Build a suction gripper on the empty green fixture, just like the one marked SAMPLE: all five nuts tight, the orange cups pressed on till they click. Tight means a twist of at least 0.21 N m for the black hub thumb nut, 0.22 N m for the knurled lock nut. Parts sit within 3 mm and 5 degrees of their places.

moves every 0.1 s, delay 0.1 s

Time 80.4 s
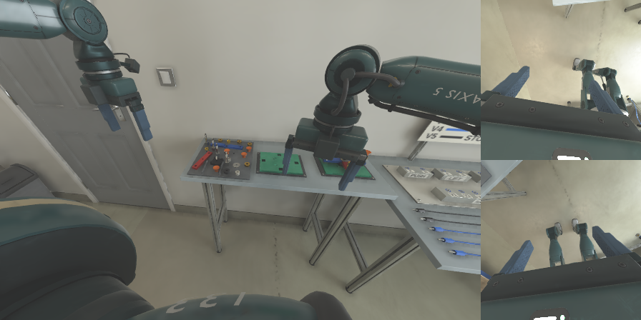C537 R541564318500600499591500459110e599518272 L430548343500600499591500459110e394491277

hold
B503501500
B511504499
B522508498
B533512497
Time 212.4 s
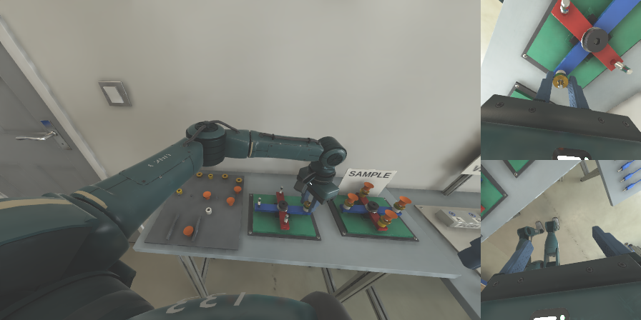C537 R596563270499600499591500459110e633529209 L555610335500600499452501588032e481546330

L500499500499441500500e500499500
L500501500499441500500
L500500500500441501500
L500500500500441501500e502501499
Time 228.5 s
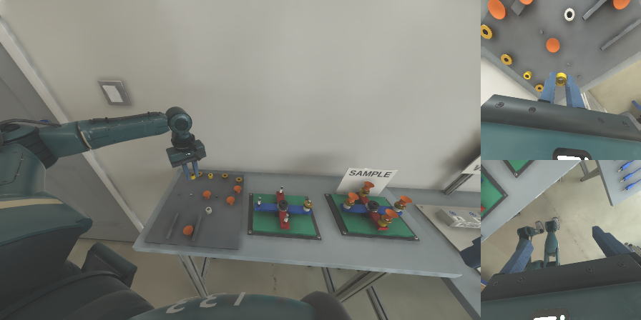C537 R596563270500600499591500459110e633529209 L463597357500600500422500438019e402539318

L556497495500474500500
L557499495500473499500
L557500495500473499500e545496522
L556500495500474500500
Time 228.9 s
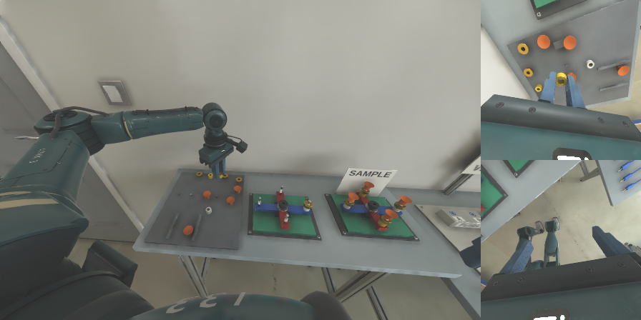C537 R596563270500600499591500459110e633530209 L488596355500600499452499412019e420538329

L556499495500474500500
L557500494500475499500
L556501495500478499500
L555502495501480500500
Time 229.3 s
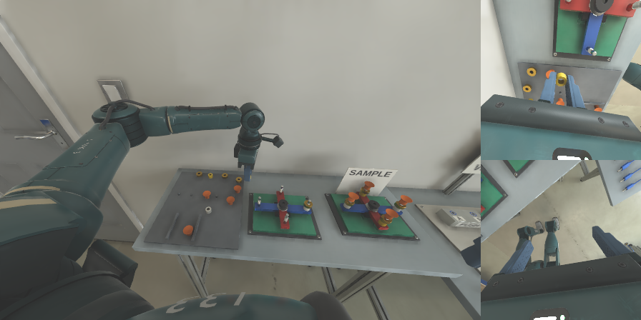C537 R596562270500600499591500459110e633529209 L512595353499600499488499401019e443538335

L552503495501483500500e551500501
L543504496500488499500e542500498
L532506497500492499500e531503497
L518509499501495500500e518505498
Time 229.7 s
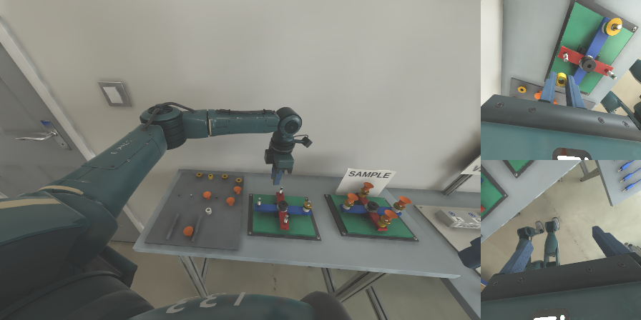C537 R596564270500600499591500459110e633530209 L533598351499600498511499401019e462540335

L506509500501498500500e506503500
hold
L500502500
hold
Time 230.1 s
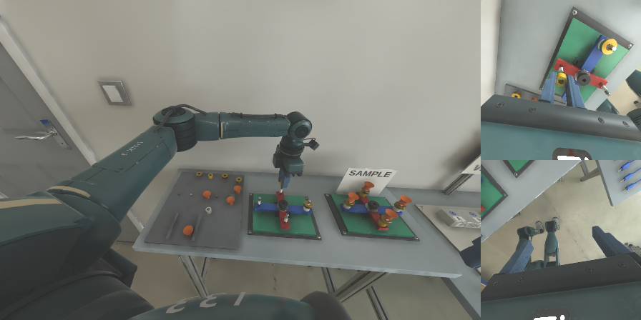C537 R596563270500600499591500459110e633529209 L536600351499600499514499401019e464540335

L500500500
L500501500
L500510500
L500521500
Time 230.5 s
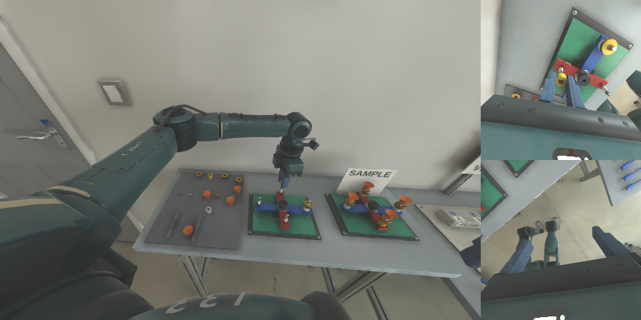C537 R596563270500600499591500459110e633529209 L536602351499600499514499401019e464541335

L500525500
L500524500
L500518501
L500512500
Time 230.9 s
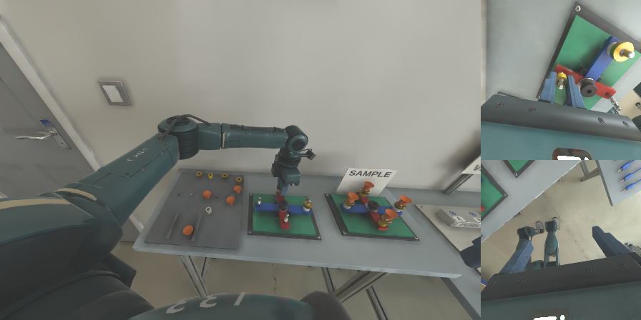C537 R596563270500600499591500459110e633529209 L536611351499600499514499401019e464545335

L500505500
hold
hold
L500500500500500500511
hold
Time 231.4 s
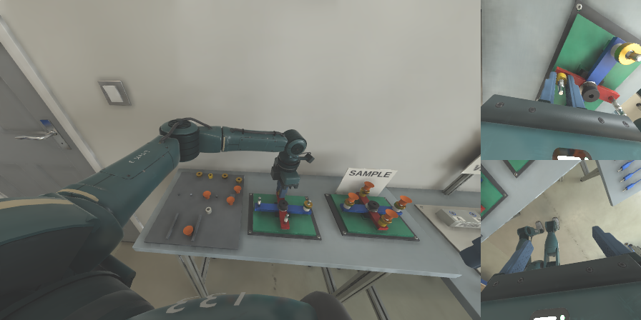C537 R596563270500600499591500459110e633529209 L536613351499600499514499401019e465547334

hold
hold
hold
hold
L500490500
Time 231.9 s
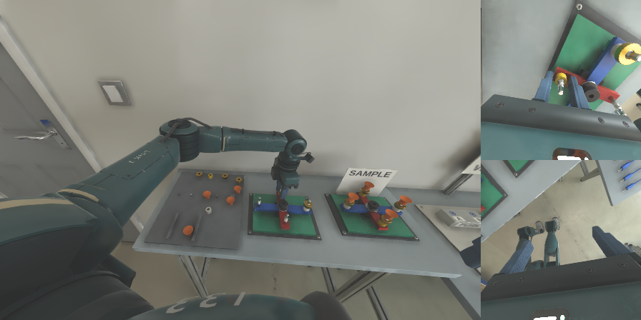C537 R596563270500600499591500459110e633529209 L536613351499600499514499401030e465547334

L499480500
L498474501500498500500
L494474504500495500500e494484502
L482480512500485500500
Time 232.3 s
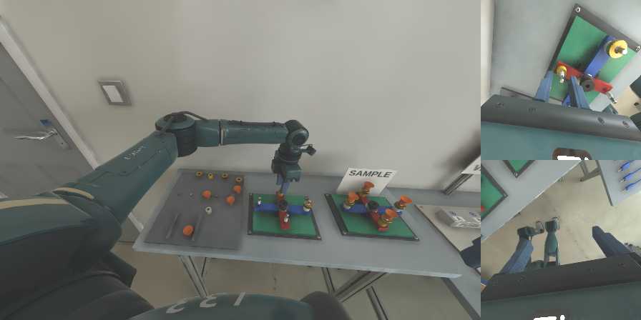C537 R596563270499600499591500459110e633529209 L535603351499600499517500402030e463542335

L468486521500473500506
L459493526500462499500
L456498527500454499500e464498501
L458504526500452500500e469499499
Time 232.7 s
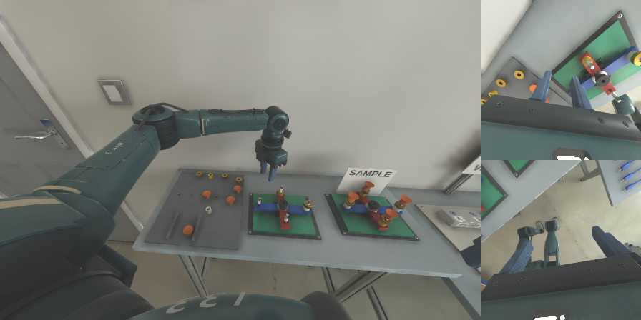C537 R596562270499600499591500459110e633529209 L521599360500600500558500419036e452540336

L460508526500452500500e472502498
L461517525500454500500e474506497
L464523522500459500500
L474526516500469500500
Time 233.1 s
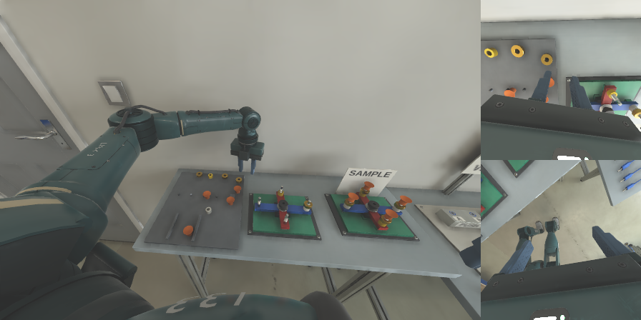C537 R596563270499600499591500459110e633529209 L504604371500600500597500477036e440541335

L485526509500479500500
L494520504500489500500
L498513501
L500506500
